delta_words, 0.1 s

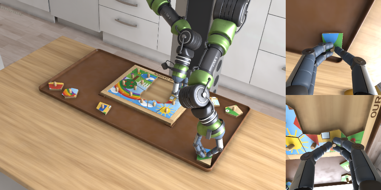R 185 923 1213, 5 100 5, 48 -7 87, 1, tips 0 -11 145, 12 8 147, -12 6 147. L 254 928 890, 0 100 0, 94 0 -35, 2, tips 0 11 145, 12 -9 147, -12 -7 147. Base. Camera 963, 2 61 79, 100 -4 0

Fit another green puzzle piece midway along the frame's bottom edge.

R right 1 down 2 near 1 tipaway 0 close 1t500503500i500498499m500498499 L left 1 up 26 near 1 close 2t500496499i500503499m500501499
